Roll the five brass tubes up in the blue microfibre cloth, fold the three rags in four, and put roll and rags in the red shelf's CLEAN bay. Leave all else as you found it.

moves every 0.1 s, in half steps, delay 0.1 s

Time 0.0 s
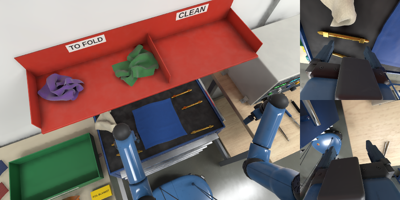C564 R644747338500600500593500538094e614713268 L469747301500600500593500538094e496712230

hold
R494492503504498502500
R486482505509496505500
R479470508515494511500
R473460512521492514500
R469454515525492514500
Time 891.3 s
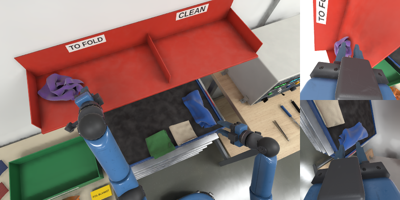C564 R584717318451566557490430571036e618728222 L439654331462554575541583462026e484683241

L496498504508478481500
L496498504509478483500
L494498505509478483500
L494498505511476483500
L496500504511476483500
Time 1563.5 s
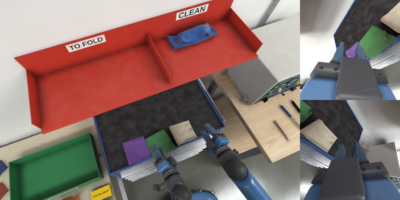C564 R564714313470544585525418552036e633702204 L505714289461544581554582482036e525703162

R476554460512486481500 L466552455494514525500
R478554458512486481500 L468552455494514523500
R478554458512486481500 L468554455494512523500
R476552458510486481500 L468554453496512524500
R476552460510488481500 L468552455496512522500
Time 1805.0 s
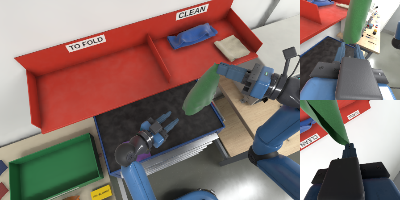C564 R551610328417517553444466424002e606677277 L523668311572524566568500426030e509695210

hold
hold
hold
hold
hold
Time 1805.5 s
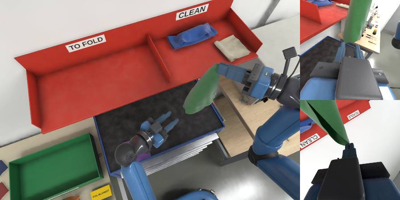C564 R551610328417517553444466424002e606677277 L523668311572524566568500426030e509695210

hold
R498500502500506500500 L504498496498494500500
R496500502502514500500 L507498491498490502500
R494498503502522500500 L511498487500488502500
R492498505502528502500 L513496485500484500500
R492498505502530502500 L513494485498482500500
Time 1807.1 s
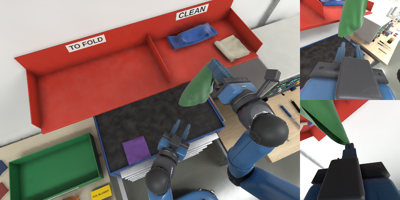C564 R547610332465512593413459472002e583680261 L532666303542527587590500457030e520701192

R496500504499528510500 L517498490498488500500
R498498502499522508500 L513498493500490500500
R498498500499516506500 L510496495500492500500
R498500500500510504500 L506498497
hold
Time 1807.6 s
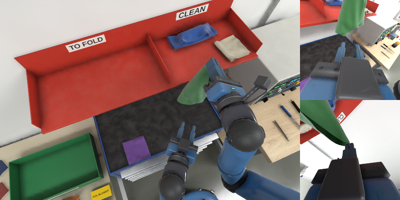C564 R546610333485511598413451492002e576678257 L536665301532528590594499467030e523702189

hold
hold
hold
hold
hold
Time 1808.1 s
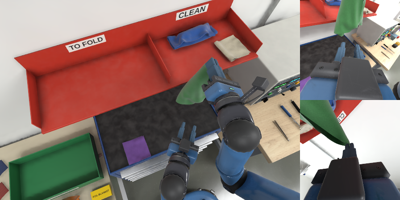C564 R546610333487510599413451493002e576678256 L536665301532528591594499467030e523702189

hold
hold
hold
hold
hold
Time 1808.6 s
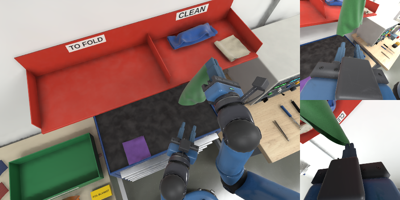C564 R546610333487510599413451493002e576678256 L536665301532528591594499467030e523702189

hold
hold
hold
hold
hold
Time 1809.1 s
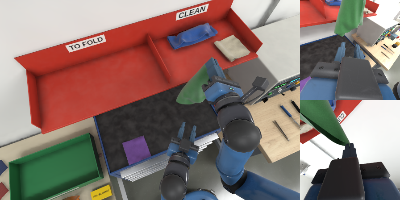C564 R546610333487510599413451493002e576678256 L536665301532528591594499467030e523702189

hold
hold
hold
hold
hold
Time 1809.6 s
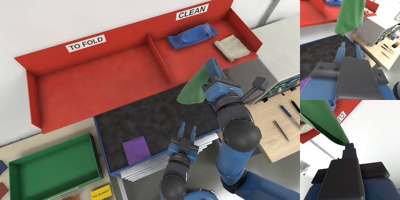C564 R546610333487510599413451493002e576678256 L536665301532528591594499467030e523702189

hold
hold
hold
hold
hold
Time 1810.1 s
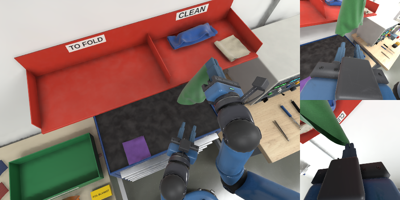C564 R546610333487510599413451493002e576678256 L536665301532528591594499467030e523702189

hold
hold
hold
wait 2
R502498500497496506500 L498498500500502500500
R504498500493490513500 L494496503502506500500
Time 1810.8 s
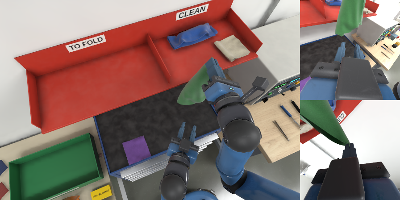C564 R546610333487510599413451493002e576678256 L536665301532528591594499467030e523702189

R504498500490486521500 L490494505502512500500
R504498500488482525500 L488494505500514500500
R504498498486480525500 L486494505500514500500
R506498495486480525500 L486492505502516500500
R506496495488482527500 L486492505502516500500
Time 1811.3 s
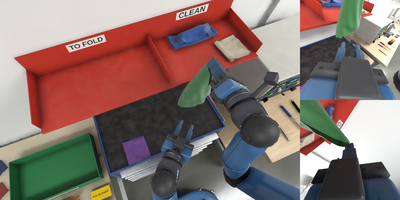C564 R547610333470516594426434488002e580677262 L534664302541527587590500457030e521701193

R504494496488482527500 L486492503500514500500
R504494496486480525500 L486494503500514500500
R506494495486480525500 L486492503502514500500
R506494497488482527500 L486492503502516500500
R506496497488482527500 L486492503502516500500
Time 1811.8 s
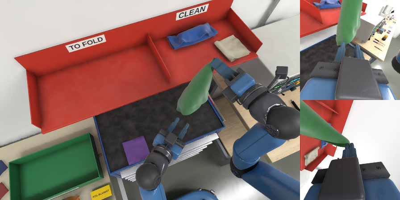C564 R548609332450517585448416485002e587677268 L530662303553526580583500445030e516699199

R506494495486480527500 L486492503500514498500
R506494495486480527500 L486494503500514498500
R506494495488480525500 L486492505502514500500
R506494495488480525500 L488492505502516500500
R506494495484480524500 L490490505502516500500
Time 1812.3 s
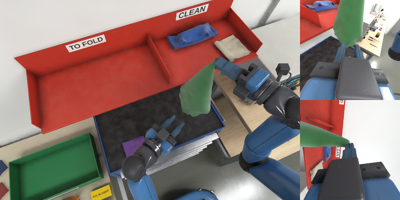C564 R550607331432511572473404489002e597679272 L526660305565525572574500433030e511697205

R504496496480480518500 L493488507500514498500
R504496496477480514500 L497488510500514498500
R506496495475480514500 L499488512502516498500
R505498493473480514500 L499488512502516498500
R503496494473480512500 L499486510502514498500
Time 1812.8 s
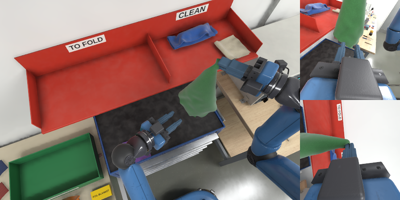C564 R551606330418510556491401506002e605677277 L524657307575523562563500423030e506692213

R504496496475480512500 L499486510502514500500
R506496495477482512500 L499488510500514500500
R504496496487488507500 L499492506500508498500
R502498498496496502500
L500498498500500500500
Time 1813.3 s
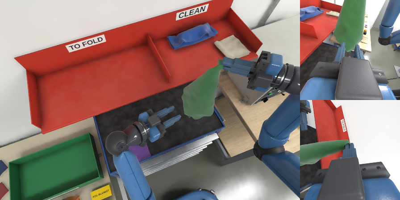C564 R552605329409511539499403526002e611674281 L524654310583521552554500416030e503688220

hold
hold
hold
hold
hold
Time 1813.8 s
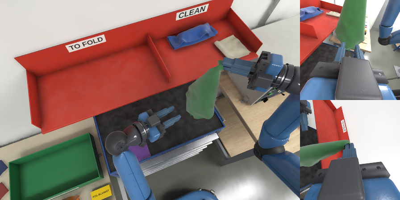C564 R552605328409511539499403526002e611675281 L524654310583521552554500416030e503688220

R502498498488492505500 L500496504500508500500
R503494494477482512500 L499490508502514498500
R506494495475480514500 L499486512502514498500
R508496497475480512500 L499486512502514498500
R508494495473480512500 L499486510502516498500
